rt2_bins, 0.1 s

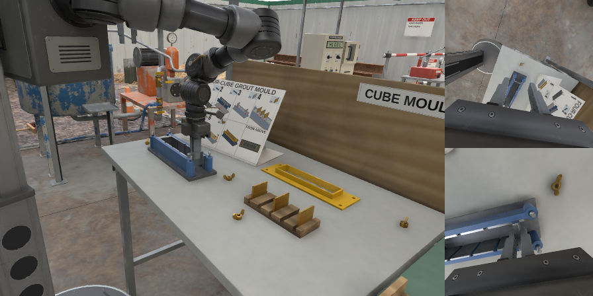R 397 -212 888, 0 0 -100, -29 -96 0, 9. L 446 180 1234, 0 0 -100, 100 -8 0, 40. Base. Camera -309 -849 1277, 75 56 -36, 61 -79 4

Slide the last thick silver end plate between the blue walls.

0 128 128 125 128 128 128 254 128 128 128 128 128 128 162 128 128 128
